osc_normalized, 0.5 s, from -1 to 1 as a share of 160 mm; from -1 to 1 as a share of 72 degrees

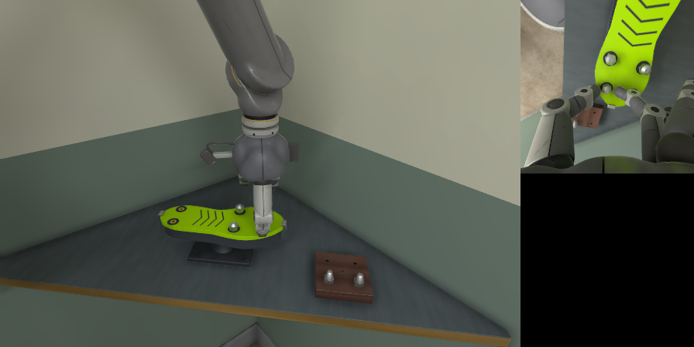R 558 127 105, 0 0 -100, 49 87 0, 23, tips 0 -24 175, 30 125 157, 0 22 178, -30 118 163. Base. Camera 294 -288 461, 47 75 -47, 84 -54 -1

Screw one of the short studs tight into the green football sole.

[0.000, 0.000, 0.000, 0.000, 0.000, -0.041, 0.86, 0.000, 0.038, 0.000, 0.000, 0.000, 0.000, 0.000, -0.048, 0.001, 0.000, 0.016, -0.012, 0.000, 0.000, 0.000]
